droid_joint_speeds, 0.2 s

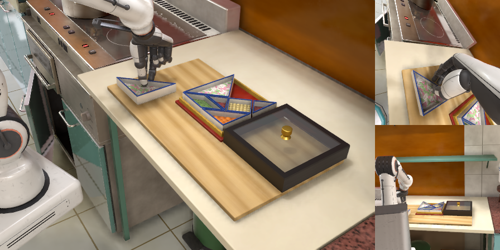R joints 11 -3 122 21 45 -72, 543 -4 56, -7 -3 -100, 88 46 -8, 12, tips 21 50 177, 33 83 178, 9 83 178, -14 57 94, -30 55 84. Torso joints 453. Base. Camera -262 -807 709, 63 50 -59, 62 -78 1

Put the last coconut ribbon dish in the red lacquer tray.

[0.00, 0.02, 0.02, 0.04, -0.04, -0.02, 0.92, 0.000, 0.000, 0.000, 0.000, 0.000, 0.000, 0.000, 0.000, 0.000, 0.000, 0.000, 0.000, 0.000, 0.000, 0.000, 0.000, 0.000, 0.000, 0.00]
